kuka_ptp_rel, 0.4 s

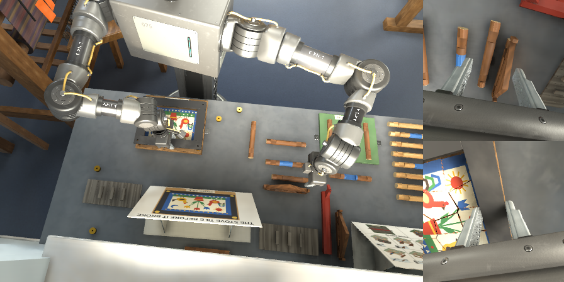R joints 90 -4 -109 109 -62 -8 -80, 365 54 71, -3 18 -98, 98 19 0, 37. L joints 117 85 -126 101 -80 0 26, 360 606 122, 0 0 -100, 98 19 0, 63. Torso joints 690. Base. Camera 714 320 1179, -34 -9 -94, -29 96 1

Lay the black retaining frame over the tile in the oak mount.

R: PTP_REL {A1 -0.94, A2 -0.05, A3 -0.67, A4 -0.61, A5 0.40, A6 -0.78, A7 -0.71}
R: GRIP(24.9)
